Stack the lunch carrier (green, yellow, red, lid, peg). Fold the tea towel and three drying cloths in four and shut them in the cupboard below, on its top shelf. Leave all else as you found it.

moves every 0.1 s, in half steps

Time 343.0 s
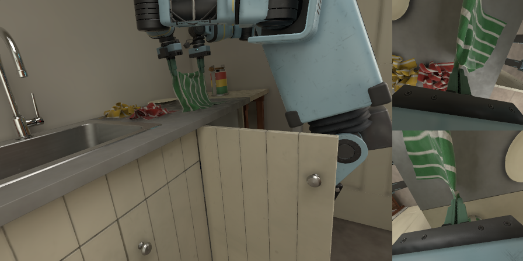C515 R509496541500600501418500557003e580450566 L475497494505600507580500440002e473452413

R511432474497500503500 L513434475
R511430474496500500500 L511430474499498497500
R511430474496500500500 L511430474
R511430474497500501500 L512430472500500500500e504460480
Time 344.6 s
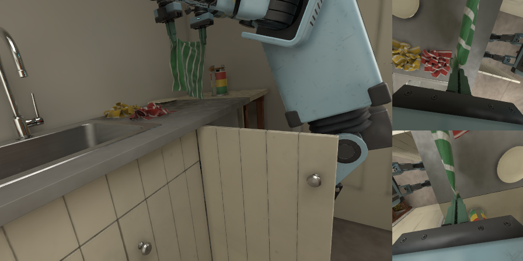C515 R514463529497600495418500557003e582433562 L480465482506600507582499442002e476435405

hold
hold
hold
hold
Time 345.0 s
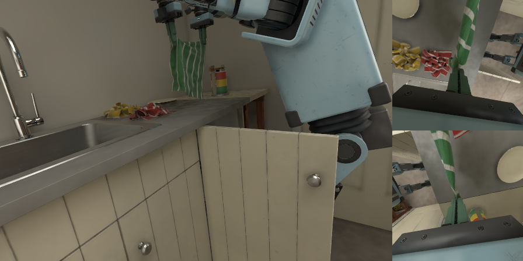C515 R514463529497600495418500557003e582433562 L481465482506600507582499442002e476435405

hold
hold
R502500501 L499500497
R503500503 L498500495
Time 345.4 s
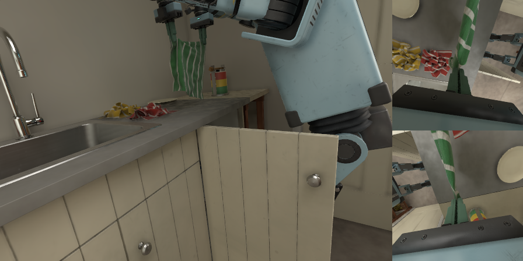C515 R514463530497600495418500557003e582433562 L480465481506600507582499442002e475435405

R504500506 L496500494
R506500507 L495500496
R506500507 L495500496
R504500506 L496500494
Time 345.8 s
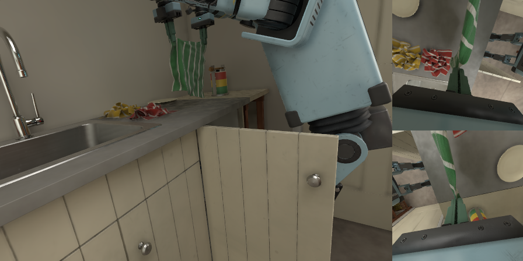C515 R515463531497600495418500557003e583434563 L480465480506600507582499442002e475435404

hold
R501500503
hold
hold
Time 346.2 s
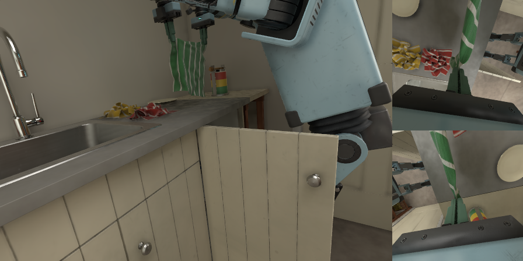C515 R515463531497600495418500557003e584434563 L479465480506600507582499442002e475435403

hold
R503500503 L497500497
R504500506 L496500494
R504500506 L494500493
